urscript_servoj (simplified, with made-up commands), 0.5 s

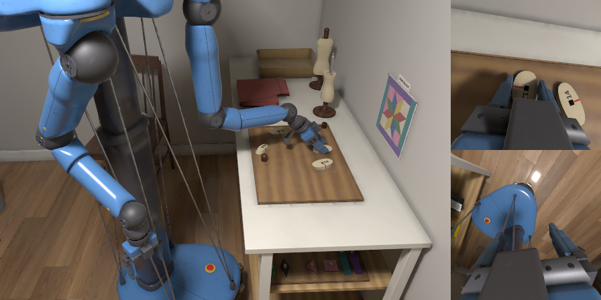R joints 3 -48 108 0 -60 13, 92 -216 732, 0 0 -100, -27 -96 0, 94. L joints 52 -4 89 26 -46 -38, 420 542 829, 64 31 -71, 44 -90 0, 53. Torso joints 753. Base. Camera 686 -695 1683, -42 70 -58, 87 50 -3
right: servoj([0.0478, -0.8373, 1.8838, 0.0007, -1.0472, 0.2228])
right: rq_move(0)
left: servoj([0.9149, -0.0696, 1.5514, 0.4547, -0.8049, -0.6652])
left: rq_move(112)
set_torso([0.753])
set_base([0.000, 0.000, 0.0000])

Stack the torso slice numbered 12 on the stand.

right: servoj([0.0228, -0.8370, 1.8842, 0.0004, -1.0480, 0.2480])
left: servoj([0.8943, -0.0609, 1.7904, 0.1528, -0.9575, -0.2130])
left: rq_move(124)
set_base([0.000, 0.000, -0.0001])
